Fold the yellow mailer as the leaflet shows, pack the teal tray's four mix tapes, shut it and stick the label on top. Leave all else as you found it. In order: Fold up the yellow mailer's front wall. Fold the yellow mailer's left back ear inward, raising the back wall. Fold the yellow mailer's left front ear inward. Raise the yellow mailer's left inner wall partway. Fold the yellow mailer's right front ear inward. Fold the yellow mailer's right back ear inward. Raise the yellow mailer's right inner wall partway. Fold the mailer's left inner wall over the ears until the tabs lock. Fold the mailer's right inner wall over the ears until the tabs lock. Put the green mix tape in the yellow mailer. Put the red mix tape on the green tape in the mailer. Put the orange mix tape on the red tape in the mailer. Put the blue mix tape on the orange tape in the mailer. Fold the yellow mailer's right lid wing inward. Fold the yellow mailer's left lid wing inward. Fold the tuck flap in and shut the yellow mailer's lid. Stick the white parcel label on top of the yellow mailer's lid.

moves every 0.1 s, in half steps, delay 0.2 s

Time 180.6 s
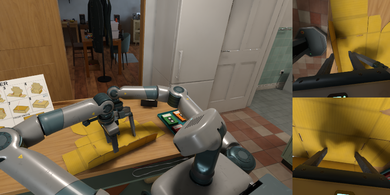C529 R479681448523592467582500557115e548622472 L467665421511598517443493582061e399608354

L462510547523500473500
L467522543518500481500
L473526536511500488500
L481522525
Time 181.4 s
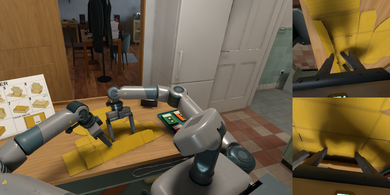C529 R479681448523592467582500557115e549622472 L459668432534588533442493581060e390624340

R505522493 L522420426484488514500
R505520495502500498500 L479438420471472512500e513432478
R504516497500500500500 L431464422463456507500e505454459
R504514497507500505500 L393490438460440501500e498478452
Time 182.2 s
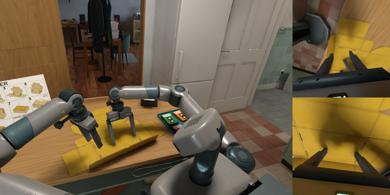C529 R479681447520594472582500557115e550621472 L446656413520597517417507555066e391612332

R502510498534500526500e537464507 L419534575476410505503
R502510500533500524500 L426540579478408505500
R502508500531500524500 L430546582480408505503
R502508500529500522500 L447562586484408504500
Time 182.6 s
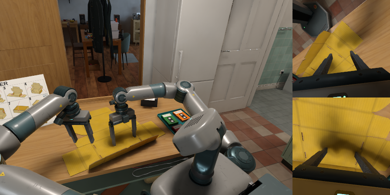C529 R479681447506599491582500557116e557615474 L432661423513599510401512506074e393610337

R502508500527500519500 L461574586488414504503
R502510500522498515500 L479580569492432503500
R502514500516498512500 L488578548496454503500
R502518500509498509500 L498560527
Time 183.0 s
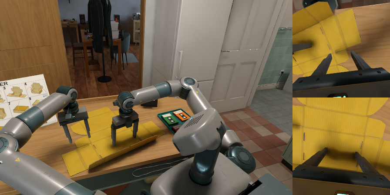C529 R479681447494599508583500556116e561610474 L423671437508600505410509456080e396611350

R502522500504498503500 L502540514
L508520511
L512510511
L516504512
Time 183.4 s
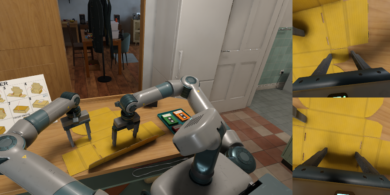C529 R479681447490598515583500556116e562608474 L422681441506600505418508444080e397615356

L516502512e508496513
L513502510
hold
L507502505
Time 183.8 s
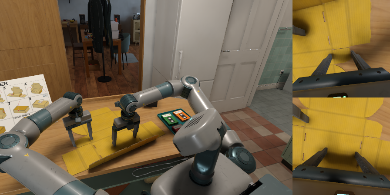C529 R479681447490598515583500556116e562608474 L424681442505600504418507444081e398614358

hold
L507502505502500498500
hold
L507498505
L506494503
L507484505
R500522498 L509472505
L513460508
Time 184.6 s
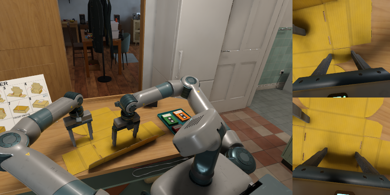C529 R479681447490598515583500556116e562608473 L424681443505600504418506443081e399614358

L520452511502500498500
L526446517
L533446524
L542452529
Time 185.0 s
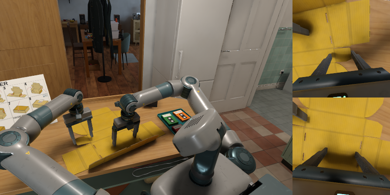C529 R479681447490598515583500556116e562608473 L424677443505600504418507443081e400611358

R502522500 L547460532
L551470534
L551482534
L538486525
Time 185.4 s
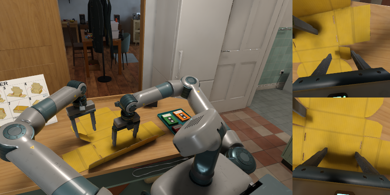C529 R479681447490598515583500556116e562608473 L429667446505600504418506443081e403607362

L513484508
L480490485
L449502463e469508450
L437530454503500496500
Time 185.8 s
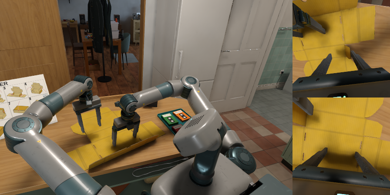C529 R479681447490598515583500556116e562608473 L435663450505600504418506443080e407604367

L444570459505500493500
L466590474505500491500
L487584490505500491500
L502552502
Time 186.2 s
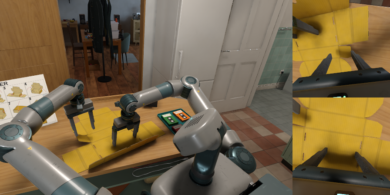C529 R479681447490598515583500556116e562608473 L426667444507600506418509443080e401607358

L515514510
L522484515502500498500
L527466519504500497500
L529462520503500496500
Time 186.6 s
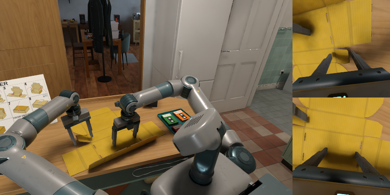C529 R479681447490598514583500556116e562608473 L425678443511599508418513444080e397614356

L529466520503500496500
L527476519503500496500
L520486513503500496500
L503502508500502486490
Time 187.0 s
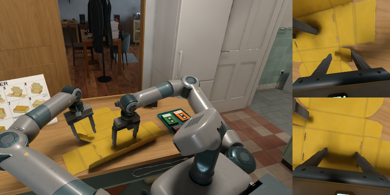C529 R479681447490598515583500556116e562608473 L429672446513599509419516444080e399612358

L480518505492506469500
L468528502482510454465
L474530501475514449500
L490524501476516453491
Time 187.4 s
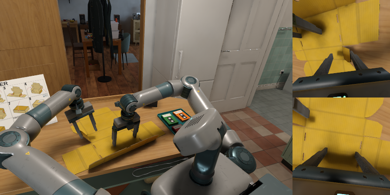C529 R479681447490598515583500556116e562608473 L430671448520598509419521445070e399614359

L500518502483514460500
L502510502490510471488
L502504500
hold
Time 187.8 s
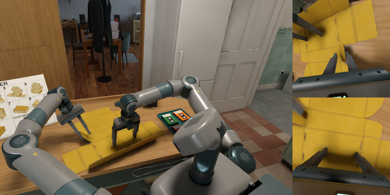C529 R479681447490598514583500556116e562608473 L427676448546589494423536447034e401624368

hold
L502500500500500500478
hold
hold
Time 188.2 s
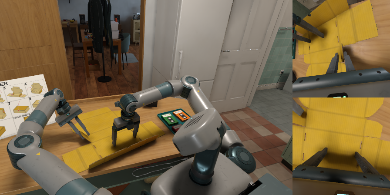C529 R479681447490598515583500556116e562608473 L427676448552585491425541448022e402626370

hold
L500500498504500501500
L499498496514500500500
L499494494529502504500
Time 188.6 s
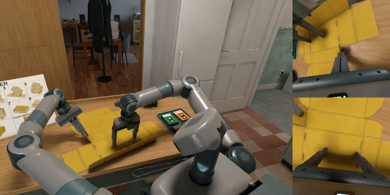C529 R479681447490598515582500557116e562608473 L427676448553585491425541448002e402626370

L501490490546504510500
L502486486561506518500e448498370
L506484481574508522500
L507484477582514525500
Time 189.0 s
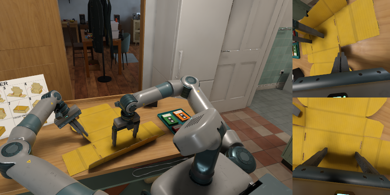C529 R479681447490598515582500557116e562608473 L428675447551586506424548457002e397627361

L509484475590520524500
L510488472594530522500
L510490470598542521500
L510494472591550520500
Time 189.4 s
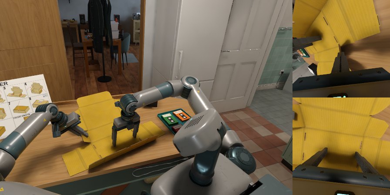C529 R479681447490598514582500557116e562608473 L429672444542579544416552487002e388630335

L509496477581554519500
L508498481569556519500
L506500485561560522500
L506500487558564525500
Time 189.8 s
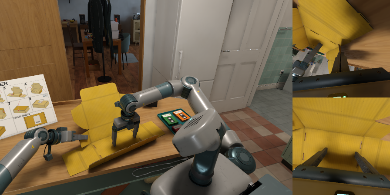C529 R479681447490598514582500557116e563608474 L430671440552553567415540534002e386644313

L506500487557568531500e503550538
L509500489555572537500e502536560
L511498488556568545500
L512500486558558553500
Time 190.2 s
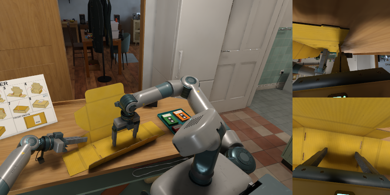C529 R479681447490598514582500557116e563608474 L430671438567539563428517567002e386655312

L516500484558544555500
L516502484556530555500
L516504484554522553500
L516506484551516552500
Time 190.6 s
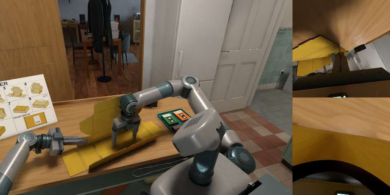C529 R479681447490598514582500557116e563608474 L431672436577539551459470586002e387659318

L514506486544512544500
L513506490533506532500
L506502499507498507500
L497494508472486471500
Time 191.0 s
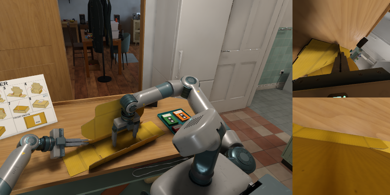C529 R479681447490598515582500558116e563608474 L433673433571543556477439576002e387660313

L492490517448474446500e497490525
L491490519440468442500
L492492519442464447500
L492494517447464455500
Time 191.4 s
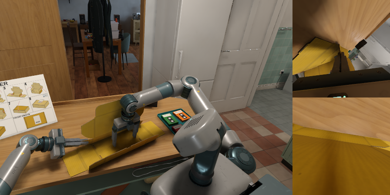C529 R479681447490598515582500558116e563608474 L432672434574540555463455582002e387660313

L492496519439460454500
L489496524425452450500
L487498526412448449500
L489500526414452457500
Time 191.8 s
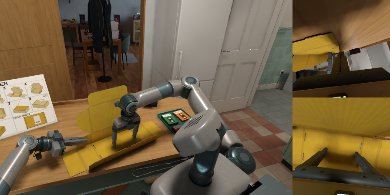C529 R479681447490598514582500558116e563608474 L430672437573536557440496580002e387658314

L492502519430464471500
L495500511455478484500
R502522502500500500500
hold
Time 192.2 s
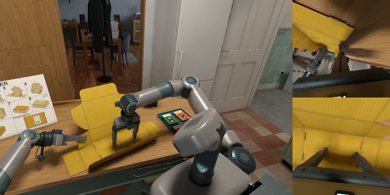C529 R479681447490598514582500557116e563608474 L428672440569545557427543553002e386652317

hold
L502498500
L502498500500502502518
hold
hold
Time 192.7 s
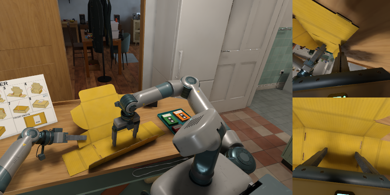C529 R479681447490598514582500557116e563608473 L428672441568547557427547549002e386650318

hold
L502500500496502501500
L503494494473508506500e500464542
L504486483443516514500
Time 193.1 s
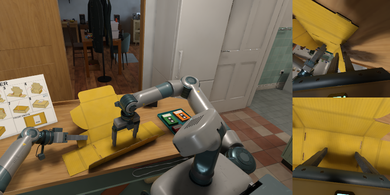C529 R479681447490598514582500557116e562608474 L428672440568547556427547549020e386650318

L511474474425512526500
L516470468426504536520
L515480464461512544500
L507496463504532544527
